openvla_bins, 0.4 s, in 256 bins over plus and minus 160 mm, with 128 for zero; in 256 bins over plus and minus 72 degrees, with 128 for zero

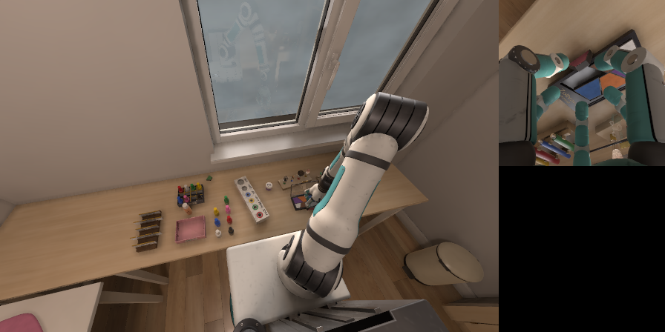R 353 200 906, 0 63 78, -18 -76 62, 58, tips 0 -37 147, 35 -12 147, 21 30 147, -22 30 146, -35 -11 147. Base. Camera 908, 0 -63 -77

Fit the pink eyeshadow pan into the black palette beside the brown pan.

128 143 145 128 128 128 94 128 128 128 128 128 128 128 128 128 128 128 128 128 128 128 128 128 128
